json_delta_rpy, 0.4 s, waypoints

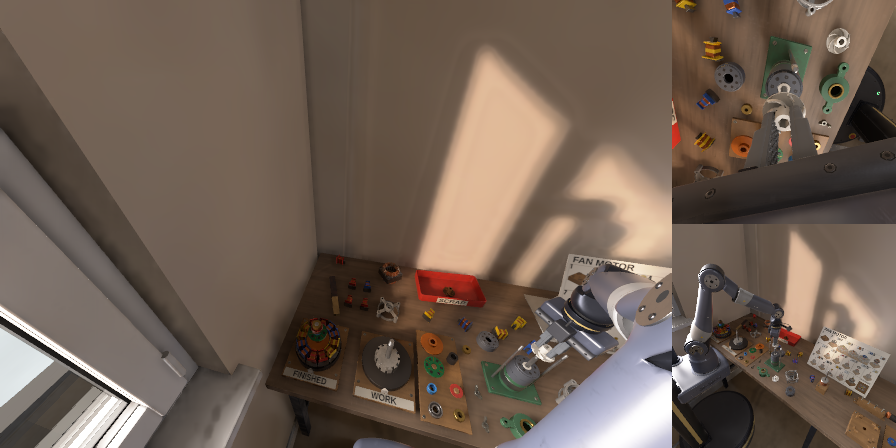R 424 -225 211, 0 0 -100, -83 -56 0, 15. Base. Camera 24 179 764, 77 24 -59, 30 -95 0

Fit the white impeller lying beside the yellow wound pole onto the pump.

{"arm": {"position": {"x": 0.5, "y": -0.8, "z": -19.4}, "rotation": {"roll": 0.0, "pitch": 0.1, "yaw": 0.0}, "grip": 0.00}, "base": {"forward": 0.1, "left": 0.1, "turn_left": 0.0}}
